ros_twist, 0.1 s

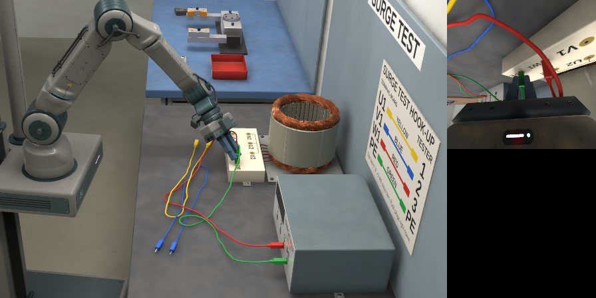R 619 58 73, 58 -35 -73, 52 85 1, 12. Base. Camera 676 -1637 1115, -5 85 -52, 100 8 5

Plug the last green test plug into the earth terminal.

twist: {linear: {x: 0.000, y: 0.000, z: -0.014}, angular: {x: 0.00, y: 0.00, z: 0.00}}
gripper: {position: 0.000}
cmd_vel: {linear: {x: 0.000, y: 0.000}, angular: {z: 0.00}}
